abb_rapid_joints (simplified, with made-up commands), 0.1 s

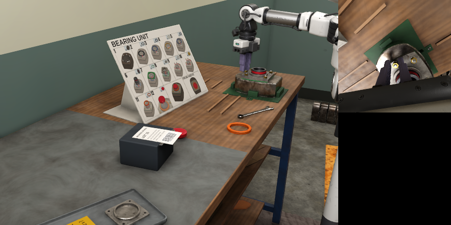R joints 50 103 -90 76 -78 93 16, 831 -120 945, 0 0 -100, 18 -98 0, 19. Torso joints 581. Base. Camera -357 868 1360, 82 -43 -38, -47 -88 0
MoveAbsJ [50.1,102.7,-90.0,75.7,-77.5,92.8,15.8], v10, fine, tool0;
g_MoveTo 18.5;
Set_torso [581.3];
Set_base [0.0,0.0,0.0];

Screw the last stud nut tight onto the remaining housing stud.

MoveAbsJ [50.0,101.6,-88.5,76.2,-78.8,94.0,-13.6], v60, fine, tool0;
Set_base [0.1,0.3,0.0];
